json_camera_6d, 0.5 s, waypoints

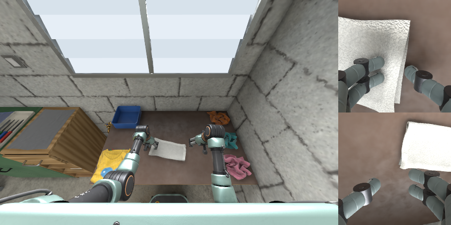R 174 207 734, -17 49 85, -98 -9 -15, 36, tips 0 -27 146, 12 26 146, -12 26 146. L -131 264 872, 14 65 75, -98 -3 21, 26, tips 0 22 145, 12 -21 146, -12 -21 146. Base. Head 0 50. Camera 858, 0 -64 -77
{"right": {"position": [0.174, 0.207, 0.734], "rotation": [-0.006, 0.865, -0.501, -0.985, -0.093, -0.148], "gripper": 0.036, "thumb": [0.000, -0.027, 0.146], "index": [0.012, 0.026, 0.146], "middle": [-0.012, 0.026, 0.146]}, "left": {"position": [-0.131, 0.264, 0.872], "rotation": [-0.162, 0.761, -0.629, -0.976, -0.031, 0.214], "gripper": 0.026, "thumb": [0.000, 0.022, 0.145], "index": [0.012, -0.021, 0.146], "middle": [-0.012, -0.021, 0.146]}, "base": [0.000, 0.000, 0.000], "head": [0.001, 0.874]}

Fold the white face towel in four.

{"right": {"position": [0.174, 0.207, 0.734], "rotation": [-0.006, 0.865, -0.502, -0.985, -0.093, -0.148], "gripper": 0.036, "thumb": [0.000, -0.027, 0.146], "index": [0.012, 0.026, 0.146], "middle": [-0.012, 0.026, 0.146]}, "left": {"position": [-0.126, 0.267, 0.874], "rotation": [-0.167, 0.759, -0.629, -0.970, -0.014, 0.241], "gripper": 0.000, "thumb": [0.000, -0.005, 0.134], "index": [0.012, 0.002, 0.138], "middle": [-0.012, 0.002, 0.138]}, "base": [0.000, 0.000, 0.000], "head": [0.001, 0.872]}
